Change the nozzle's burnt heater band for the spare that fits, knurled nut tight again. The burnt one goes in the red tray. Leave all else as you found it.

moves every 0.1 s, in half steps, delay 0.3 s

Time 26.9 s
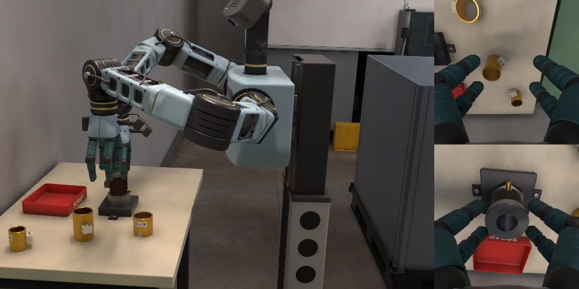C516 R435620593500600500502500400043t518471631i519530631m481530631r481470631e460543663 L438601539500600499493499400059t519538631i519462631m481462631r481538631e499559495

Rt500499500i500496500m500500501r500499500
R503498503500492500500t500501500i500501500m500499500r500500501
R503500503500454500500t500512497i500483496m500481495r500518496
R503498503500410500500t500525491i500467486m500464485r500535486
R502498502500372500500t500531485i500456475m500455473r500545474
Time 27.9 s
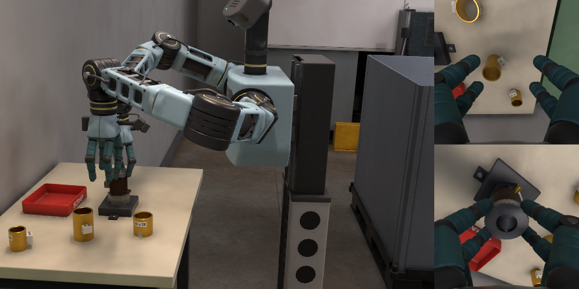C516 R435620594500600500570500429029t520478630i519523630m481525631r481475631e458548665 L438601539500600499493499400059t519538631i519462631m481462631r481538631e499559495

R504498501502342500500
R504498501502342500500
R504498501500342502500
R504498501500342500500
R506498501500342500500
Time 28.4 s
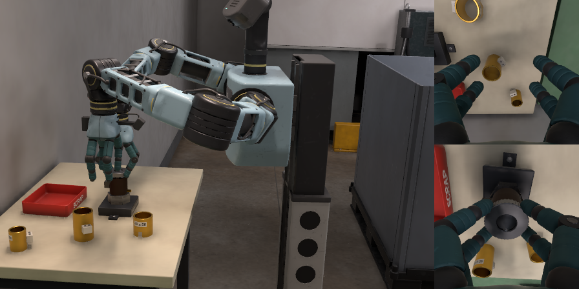C516 R435620594500600500597500525029t520478630i519523630m481524631r481475631e456552666 L438601539500600499493499400059t519538631i519462631m481462631r481538631e499559495

R506498501500342500500
R506498501500342500500
R506498501500342500500
R506498501500342500500
R506498501500342500500
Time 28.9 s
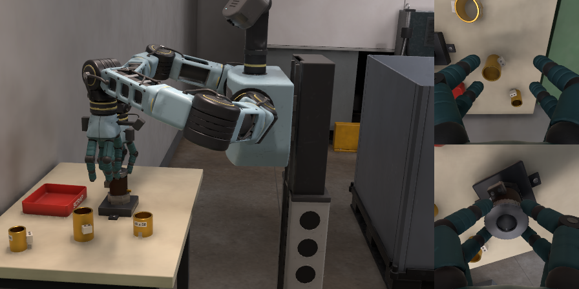C516 R435620594500600500528500596029t520478630i519523630m481525631r481475631e455556667 L438601539500600499493499400059t519538631i519462631m481462631r481538631e499559495

R508498502500340500500
R507498504500340500500
R507498504500342500500
R505498503500342500500e499510504
R505498503500342500500
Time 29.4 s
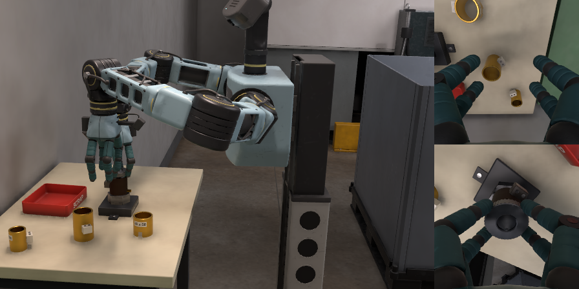C516 R435620593500600501431499572029t520478630i519523630m481525631r481475631e454560668 L438601539500600499493499400059t519538631i519462631m481462631r481538631e499559495

R505498503500342500500
R505498503500342498500
R505498503500342498500
R505498505500342498500t498527488i501459476m501457474r501543475
R503498505500350500500
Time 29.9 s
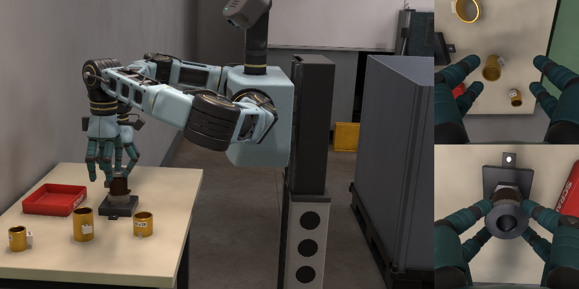C516 R435620593500600500406500467029t520478630i519523630m481525631r481475631e454562668 L438601539500600499493499400059t519538631i519462631m481462631r481538631e499559495

R503498503500388500500i501459476m501457474r501543475
R503498503500432500500i501459476m501457474r501543475
Ri501459476m501457474r501543475
Ri501459476m501457474r501543475
Ri501459476m501457474r501543475
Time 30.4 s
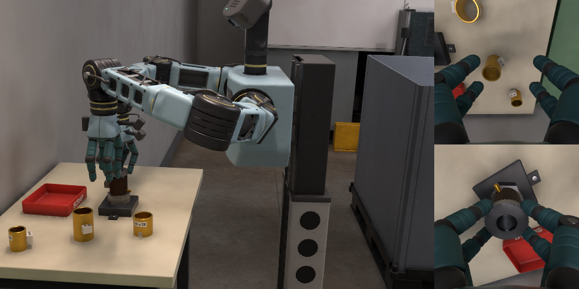C516 R435620593500600500455500411029t520478630i519523630m481525631r481475631e453564668 L438601539500600499493499400059t519538631i519462631m481462631r481538631e499559495

Ri501459476m501457474r501543475
Rt499521492i501467484m501465483r501534484
R503498503500502500500t500507498i501488496m501487496r501513496
R503498503500506500500t500499500i500501500m500501500r500499500
R503498503500518500500t500497500i500503500m500503500r500497500
R502498502500536500500t500495500i500504500m500504500r500495500
R502498502500574500500t499493500i500507500m500505500r500494500
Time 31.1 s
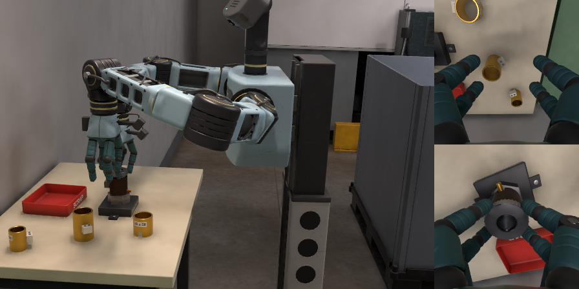C516 R435620593500600500459500409032t520476630i519525630m481526631r481474631e453564668 L438601539500600499493499400059t519538631i519462631m481462631r481538631e499559495

R502498502500610500500t499494501i500507500m500505500r500494500
R502498502500636500500i500505500m500503500r500498500e503484497
R502500502500650500500i500502500m500501500
R502498502500654502500
R503500503500656502500
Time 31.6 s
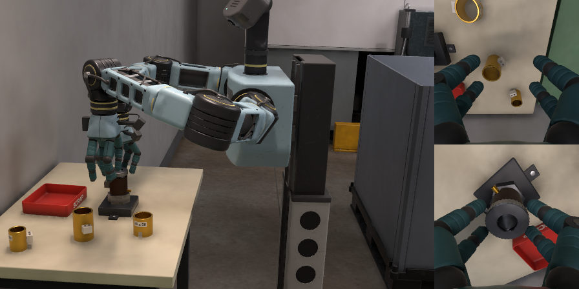C516 R435620594500600500421500439048t519468631i519532630m481533631r481467631e454563668 L438601539500600499493499400059t519538631i519462631m481462631r481538631e499559495

R503498503500656502500
R502498502498656502500
R502498502498656500500
R502500502498656500500
R502498502500656500500
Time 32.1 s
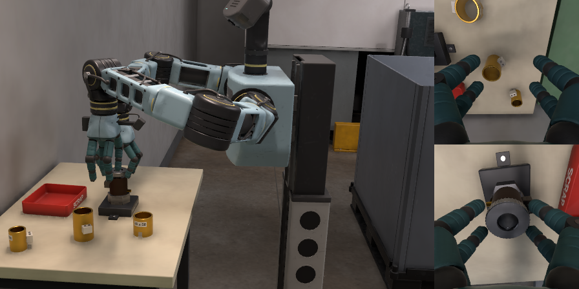C516 R435620594500600500411500546048t519468631i519533630m481533631r481468631e454560668 L438601539500600499493499400059t519538631i519462631m481462631r481538631e499559495

R502498500500656500500
R502498500500656500500
R503500503500656500500e505480495
R503498503500656500500
R503498503500658502500
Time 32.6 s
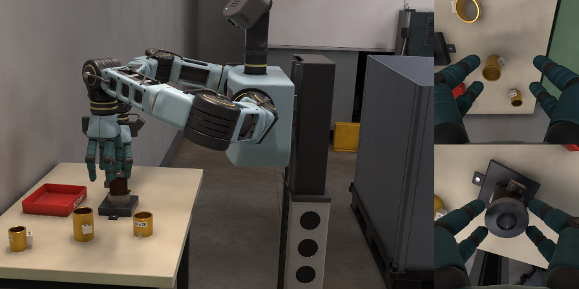C516 R435620593500600500493500600048t519468631i519533630m481533631r481468631e454558667 L438601539500600499493499400059t519538631i519462631m481462631r481538631e499559495

R502498502500658500500
R502498502500658500500
R502500502500656500500
R502498502500656500500
R502498502500656500500
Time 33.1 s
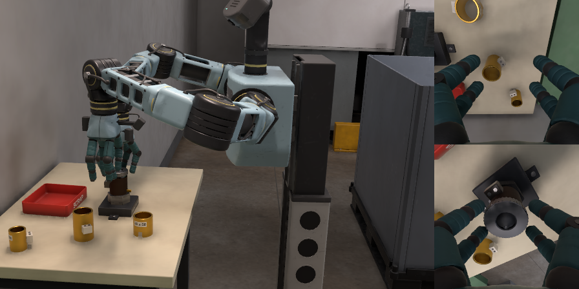C516 R435620594500600500576500565048t519468631i519533630m481533631r481468631e456554667 L438601539500600499493499400059t519538631i519462631m481462631r481538631e499559495

R502498502500656500500
R502498502500656500500e511474488
R502500500500656500500
R502498502500656500500
R502498502500650500500
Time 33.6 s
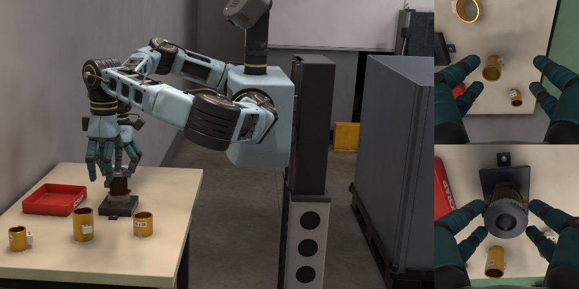C516 R435620594500600500595500468048t519468631i519533630m481533631r481468631e457550666 L438601539500600499493499400059t519538631i519462631m481462631r481538631e499559495

R503498503500610500500
R503498503500566500500
hold
hold
hold
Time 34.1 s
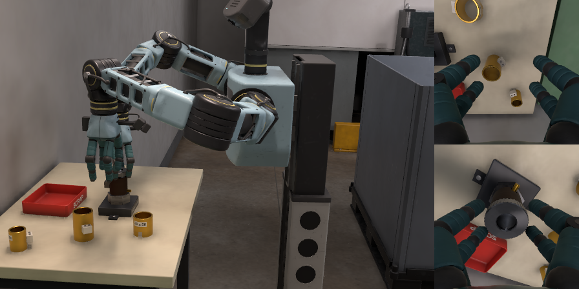C516 R435620594500600500535500406048t519468631i519533630m481533631r481468631e459545664 L438601539500600499493499400059t519538631i519462631m481462631r481538631e499559495

hold
Rt500505500i500496500m500495500r500505500
hold
R502500502t500505500i500496500m500495500
Rt500505500i500496500m500495500r500504500
Rt500505500i500496500m500495500r500501500
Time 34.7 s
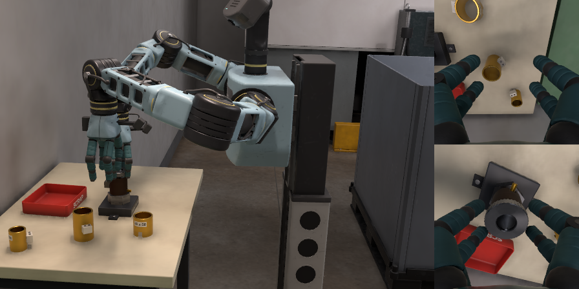C516 R435620594500600500533500406045t519470631i519531630m481531631r481469631e459545664 L438601539500600499493499400059t519538631i519462631m481462631r481538631e499559495

Rt499500500i500496500m500501500r500499500
R502498500500492500500t500499500i500496501m500501500
R502500500500456500500t500506499i500493499m500491498r500508499
R502500502500414500500t500519494i500477492m500473491r500526492
R502500502500378500500t500525490i500468486m500465485r500535486
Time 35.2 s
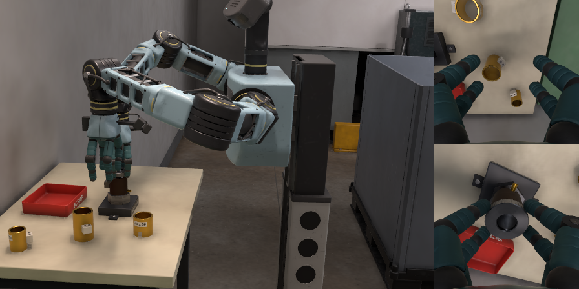C516 R435620594500600500534500406037t518474631i519526631m481528631r481471631e459545664 L438601539500600499493499400059t519538631i519462631m481462631r481538631e499559495

R502498502500360500500t500526489i500465483m500463482r500537483
R502498500500354500500t499527487i500462479m500459478r500540479
R504498501500352500500t499529486i500458476m500456475r500542476
R504498501500350500500
R504498501500350500500
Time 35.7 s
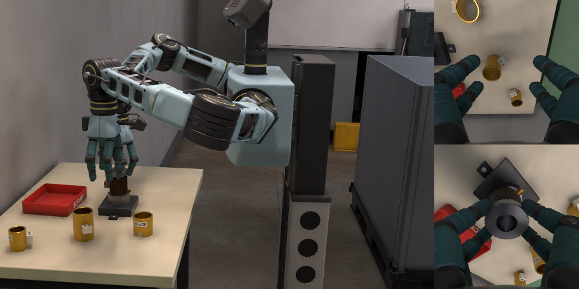C516 R435620594500600500582500443030t520477630i519524630m481525631r481475630e457549665 L438601539500600499493499400059t519538631i519462631m481462631r481538631e499559495

R504498501500350500500i500459476r500542476
R504498501500350500500
R504498501500350500500
R504498501500350500500
R506498501500352500500e496514499
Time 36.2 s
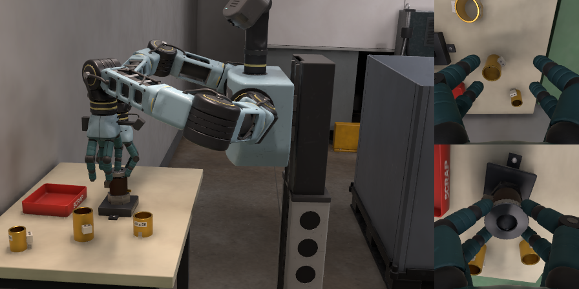C516 R435620594500600500593500537029t520478630i519523630m481525631r481475630e456554667 L438601539500600499493499400059t519538631i519462631m481462631r481538631e499559495

R506498501500352500500
R506498501500350500500
R506498501500350500500
R506498501500350500500
R506498501500350500500
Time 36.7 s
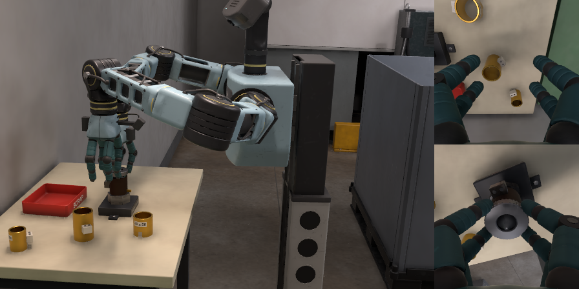C516 R435620594500600500512500599029t520478630i519523630m481525631r481475630e455557667 L438601539500600499493499400059t519538631i519462631m481462631r481538631e499560495

R505498503500350500500
R505498503500350500500
R505498503500350500500
R505498503500350500500
R505498503500350500500
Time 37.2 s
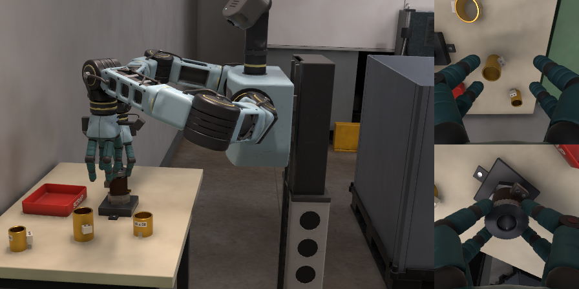C516 R435620593500600500423499564029t520478630i519523630m481525631r481475630e454560668 L438601539500600499493499400059t519538631i519462631m481462631r481538631e499559495

R503496503500350498500
R503498503500350498500
R503498503500350498500
R503498503500352500500t498528487i501458475m501457475r501542476
R503498503500358500500
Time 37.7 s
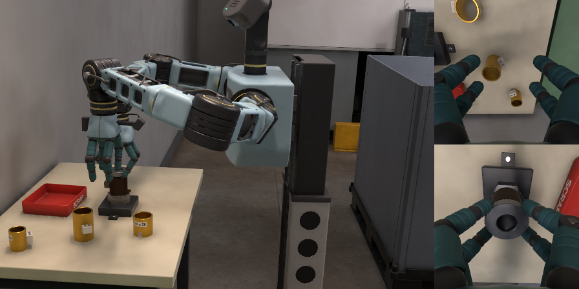C516 R435620593500600500402500481029t520478630i519523630m481525631r481475630e454563668 L438601539500600499493499400059t519538631i519462631m481462631r481538631e499559495

R503498503500394500500
hold
hold
hold
hold
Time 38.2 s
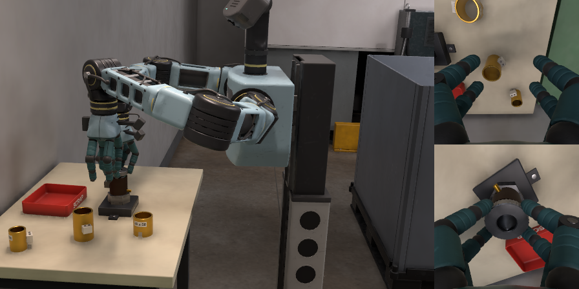C516 R435620593500600500453500412029t519478630i519523630m481525631r481475630e453565668 L438601539500600499493499400059t519538631i519462631m481462631r481538631e499559495

hold
Rt499522491i501467483m501465483r501534484
R502498502500504500500t500508498i500488497m500487497r500512497
R502498502500516500500t500499500i500501500m500501500r500499500
R502498502500536500500t500497500i500503500m500503500r500497500e501494496
R502498502500574500500t500495500i500504500m500504500r500495500
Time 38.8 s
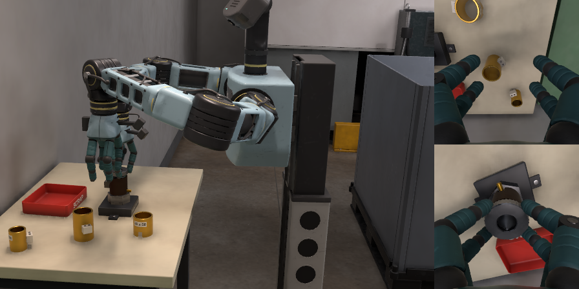C516 R435620593500600500459500409030t520477630i519524630m481525631r481475630e453565668 L438601539500600499493499400059t519538631i519462631m481462631r481538631e499559495

R502498502500612500500t499493500i500507500m500506500r500494500
R502498502500638500500t499493500i500507500m500505500r500494500
R502498502500652500500t499496500i500504500m500503500r500497500
R502498502500656502500t500498501m500501500r500499500
R503498503500658502500t500500501e502486498
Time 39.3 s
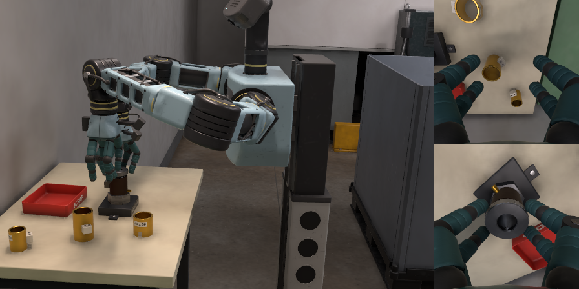C516 R435619594500600500415500447047t519468630i519532631m481532631r481468631e453563668 L438601539500600499493499400059t519538631i519462631m481462631r481538631e499559495

R503500503498658502500
R503500503498658500500
R502500502498658500500
R502498502500658500500
R502498502500658500500e505478495
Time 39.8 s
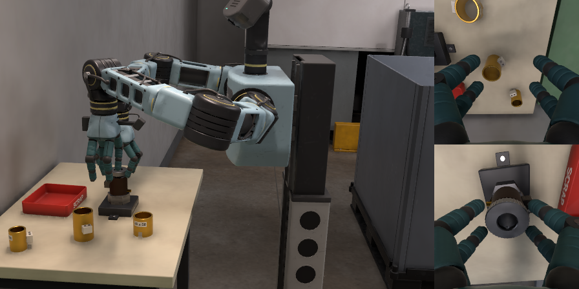C516 R435619594500600500407500537048t519468631i519532631m481533631r481467631e454561668 L438601539500600499493499400059t519538631i519462631m481462631r481538631e499559495

R502498500500658500500
R502498500500658502500
R502498502500658500500
R502498502500658500500
R502500502500650500500
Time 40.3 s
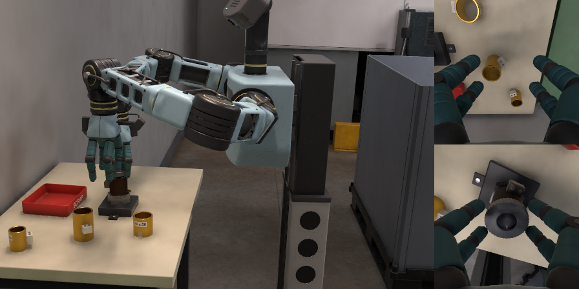C516 R435619593500600500485500599048t519468631i519532631m481533631r481467631e455557667 L438601539500600499493499400059t519538631i519462631m481462631r481538631e499559495

R502500502500612500500
hold
hold
hold
hold
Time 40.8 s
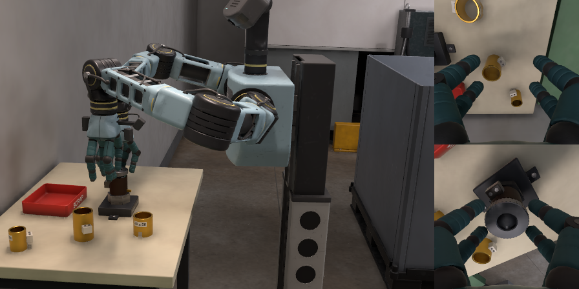C516 R435619593500600500566500575048t519468631i519532631m481533631r481467631e455555667 L438601539500600499493499400059t519538631i519462631m481462631r481538631e499559495

hold
Rt500505500i500495500m500495500r500505500
hold
Rt500505500m500495500
Rt500505500i500495500m500495500r500504500
Rt500505500m500495500r500504500
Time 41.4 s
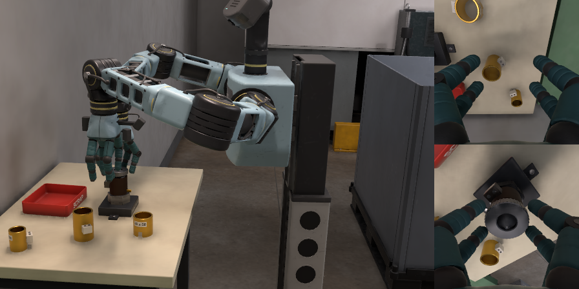C516 R435619593500600500569500572040t519472631i519529631m481529631r481471631e455555667 L438601539500600499493499400059t519538631i519462631m481462631r481538631e499559495

Rt500501500i500501500m500499500r500504500
R503498503500494500500t500502499i500499500m500499500r500501500
R503498503500458500500t500513496i500481495m500481494r500518495
R503498503500416500500t500524490i500465485m500465484r500533486
R503498503500380500500i500466485m500466485r500533486
R502498502500362500500t499524491i500466484m500465484r500533485
R502496502500356500500t499526489i500462481m500462481r500537481
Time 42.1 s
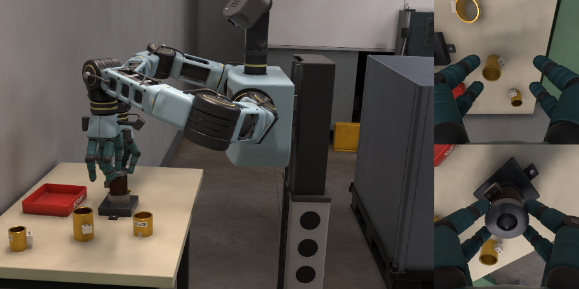C516 R435620593500600500557500583033t519476631i519525631m481525631r481475631e455555667 L438601539500600499493499400059t519538631i519462631m481462631r481538631e499559495

R502496502500354500500t499528487i500459477m500459477r500540478
R502496502500352502500t499529486i500457475m500457475r500542476
R502496502498352500500
R502496502498352500500
R502496502500352500500
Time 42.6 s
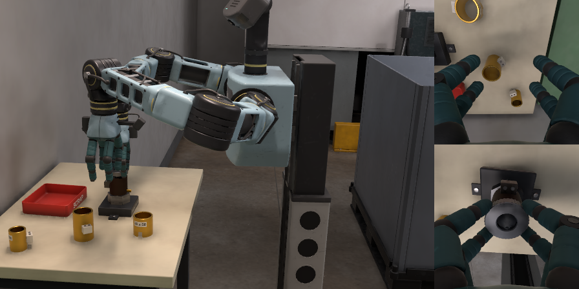C516 R435620593500600501477499597031t520477630i519524630m481524630r481476630e454559667 L438601539500600499493499400059t519538631i519462631m481462631r481538631e499559495

R502496502500352500500
R502496502500352500500
R502496502498354500500
R502496502498354500500
R502496500500354500500e500506500
